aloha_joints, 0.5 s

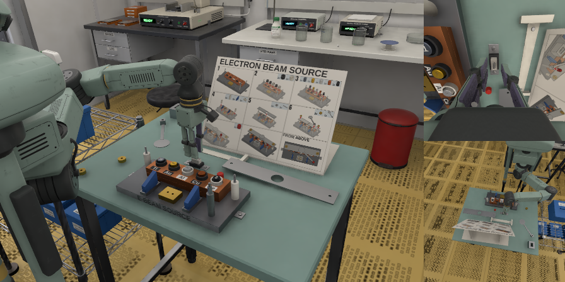R joints -47 100 76 117 75 98 20, 634 -92 59, 0 0 -100, 100 -4 0, 28. Torso joints 617. Base. Camera -97 -651 595, 72 49 -49, 54 -84 -5
[-0.821, 1.744, 1.325, 2.037, 1.304, 1.710, 0.351, 0.23, 0.617, 0.000, 0.000, 0.000]

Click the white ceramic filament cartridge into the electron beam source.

[-0.824, 1.717, 1.376, 2.063, 1.349, 1.672, 0.308, 0.23, 0.617, 0.000, 0.000, 0.000]
